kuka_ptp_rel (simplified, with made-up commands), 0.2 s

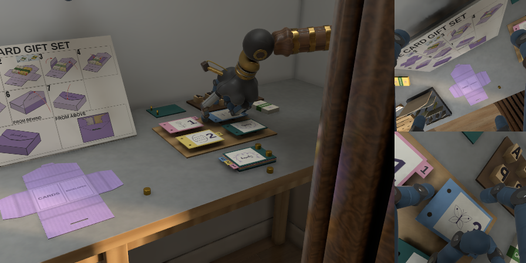R joints 59 66 -108 114 -149 69 -24, 712 -235 27, 53 0 -85, 1 -100 0, 115, tips 0 -67 179, 55 0 179, 0 68 179, 26 0 113. L joints -41 102 82 84 -98 -98 64, 773 241 405, 4 -2 -100, 32 -95 3, 195, tips 0 110 179, 110 0 179, 0 -110 179, -110 0 179. Torso joints 365. Camera -255 396 470, 80 -44 -40, -48 -87 0

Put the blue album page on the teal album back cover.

R: GRIP(92.2)
R: SET_thumb({thumb_x 0.0, thumb_y 1.8, thumb_z 0.1})
R: SET_middle({middle_x 0.0, middle_y -3.2, middle_z -0.9})
